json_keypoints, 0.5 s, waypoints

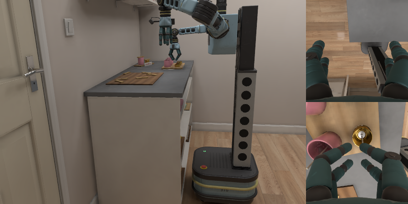R 406 -510 913, 0 0 -100, -98 20 0, 12, tips 18 -16 131, 19 12 129, -19 16 131, -19 -16 131. L 349 291 1095, 0 0 -100, 0 -100 0, 112, tips 19 66 131, 19 -66 131, -19 -66 131, -19 66 131. Base. Camera 108 1744 1171, 21 -94 -27, -98 -21 -4
{"right": {"points": [406.2, -510.0, 1033.1, 422.1, -513.5, 913.1, 390.4, -507.1, 913.1], "thumb": [18.5, -16.3, 131.5], "index": [18.6, 12.2, 129.3], "middle": [-18.6, 15.8, 131.4], "ring": [-18.6, -15.9, 131.5]}, "left": {"points": [348.9, 291.1, 1214.5, 348.7, 225.1, 1094.6, 348.7, 356.8, 1094.4], "thumb": [18.6, 66.1, 131.0], "index": [18.6, -66.1, 131.0], "middle": [-18.6, -66.1, 131.0], "ring": [-18.6, 66.1, 131.0]}, "base": [0.0, 0.0, 0.000]}

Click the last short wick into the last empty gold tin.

{"right": {"points": [400.7, -510.8, 1043.0, 421.0, -514.2, 923.0, 380.9, -506.2, 923.0], "thumb": [18.4, -16.8, 131.4], "index": [18.6, 20.2, 133.2], "middle": [-18.6, 15.6, 131.4], "ring": [-18.6, -15.8, 131.5]}, "left": {"points": [349.6, 290.3, 1214.6, 349.5, 224.4, 1094.7, 349.5, 356.1, 1094.6]}, "base": [0.0, -0.4, -0.001]}
